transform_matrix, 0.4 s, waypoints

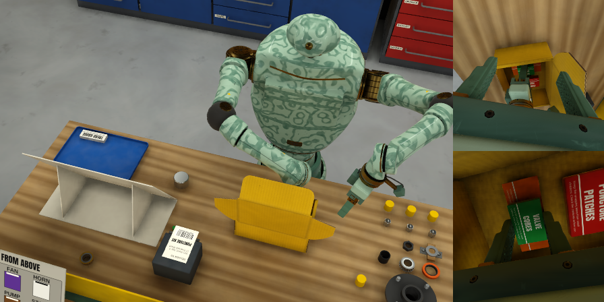R 556 30 33, 18 -1 -98, -3 -100 0, 39. L 570 199 212, 7 -26 -96, 92 -35 16, 81. Base. Camera 1461 48 1359, -65 -16 -75, -25 97 1
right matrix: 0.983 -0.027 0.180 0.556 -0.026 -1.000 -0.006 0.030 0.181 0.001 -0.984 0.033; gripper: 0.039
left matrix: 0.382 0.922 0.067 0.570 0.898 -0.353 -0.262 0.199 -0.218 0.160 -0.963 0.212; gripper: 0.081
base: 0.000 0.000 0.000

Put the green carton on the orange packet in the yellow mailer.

right matrix: 0.983 -0.028 0.180 0.556 -0.027 -1.000 -0.006 0.030 0.180 0.001 -0.984 0.034; gripper: 0.053
left matrix: 0.382 0.922 0.068 0.570 0.898 -0.353 -0.261 0.199 -0.217 0.160 -0.963 0.212
